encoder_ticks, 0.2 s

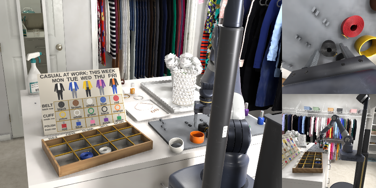R joints 25 43 89 0 48 5, 473 -197 949, -1 0 -100, -50 -87 0, 70. Torso joints 580. Base. Camera -624 626 1592, 86 -37 -34, -39 -92 3
2338,2543,3057,2047,2597,2101,70,580,0,0,2048

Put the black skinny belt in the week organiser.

2337,2544,3058,2047,2594,2102,70,580,0,0,2048
